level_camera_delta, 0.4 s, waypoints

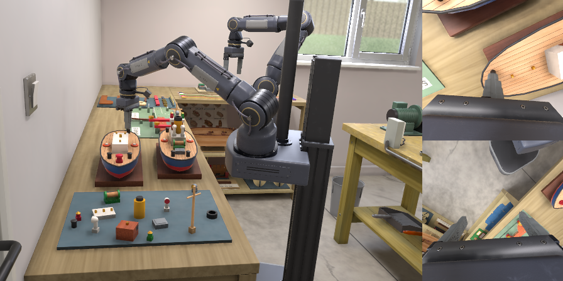R 118 239 2001, 0 100 -1, -57 -1 -82, 110. L -320 445 1660, 0 100 0, -33 0 -94, 0. Base. Camera 563, 2 28 96, 100 -6 0

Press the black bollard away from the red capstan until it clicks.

R498499501500500500500 L499468467500497500533 B500500500
